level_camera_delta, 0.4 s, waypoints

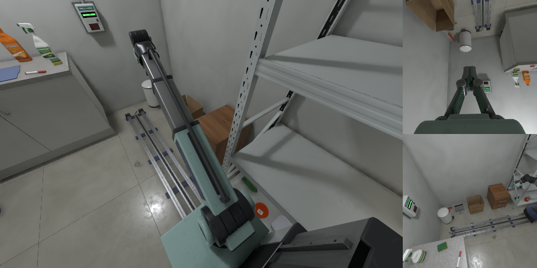R -333 313 822, -33 69 65, -89 0 -45, 0. Base. Camera 1350, 0 74 67, 100 0 0

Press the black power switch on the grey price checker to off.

R442368533502482502500 B500500500
